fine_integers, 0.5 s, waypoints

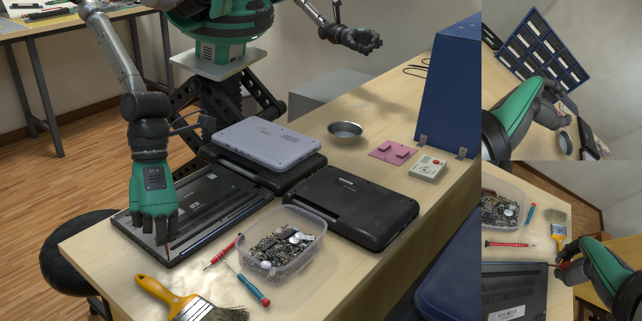R 322 -674 88, -22 6 -97, 74 -64 -20, 10, tips 15 32 124, 24 58 125, 6 56 125, -10 44 56, -22 42 51. L 363 211 207, 37 -93 -2, -93 -36 -3, 42, tips 15 -18 124, 23 -75 126, 6 -75 125, -10 -40 66, -21 -39 60. Base. Camera 765 -1092 584, -47 72 -51, 84 54 -2
32157,-67402,8764,-27061,-12566,2588,975,1539,3247,12395,2354,5820,12503,564,5626,12454,-990,4356,5590,-2159,4230,5050,36312,21109,20679,14874,-10495,14887,4179,1451,-1808,12449,2322,-7485,12555,588,-7489,12541,-1017,-4044,6613,-2140,-3876,5963,0,0,0

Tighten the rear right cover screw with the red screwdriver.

32016,-67404,8523,-27864,-9912,2441,57,1680,5024,11793,2182,5016,12201,558,5026,12180,-994,4358,5571,-2118,4236,5049,36320,21126,20671,14873,-10494,14887,4202,1455,-1816,12451,2321,-7490,12553,586,-7495,12537,-1022,-4052,6563,-2108,-3878,5962,4,3,1
